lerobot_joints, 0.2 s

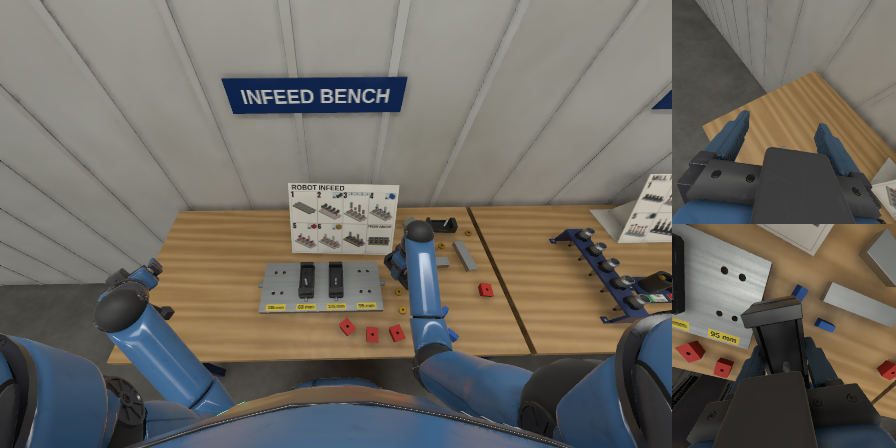R joints 3 9 98 -1 -107 -34, 487 -241 135, 0 -1 -100, 51 -86 1, 56. L joints 43 -10 138 0 -75 4, 394 507 325, 58 55 -60, 71 -70 5, 94. Torso joints 842. Base. Camera 107 -3 910, 61 -2 -80, -3 -100 0
{"right_j1.pos": 3.2, "right_j2.pos": 8.8, "right_j3.pos": 97.9, "right_j4.pos": -0.6, "right_j5.pos": -106.8, "right_j6.pos": -34.1, "right_grip.pos": 59, "left_j1.pos": 42.9, "left_j2.pos": -9.7, "left_j3.pos": 137.6, "left_j4.pos": -0.2, "left_j5.pos": -74.7, "left_j6.pos": 3.9, "left_grip.pos": 100, "t1.pos": 842.4, "forward.pos": 0.0, "left.pos": 0.0, "turn_left.pos": 0.0}

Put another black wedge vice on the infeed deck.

{"right_j1.pos": -3.1, "right_j2.pos": 9.2, "right_j3.pos": 95.9, "right_j4.pos": -0.5, "right_j5.pos": -105.2, "right_j6.pos": -15.6, "right_grip.pos": 49, "left_j1.pos": 43.2, "left_j2.pos": -9.8, "left_j3.pos": 137.6, "left_j4.pos": 0.1, "left_j5.pos": -74.5, "left_j6.pos": 3.6, "left_grip.pos": 100, "t1.pos": 842.9, "forward.pos": -0.2, "left.pos": -0.1, "turn_left.pos": 0.0}
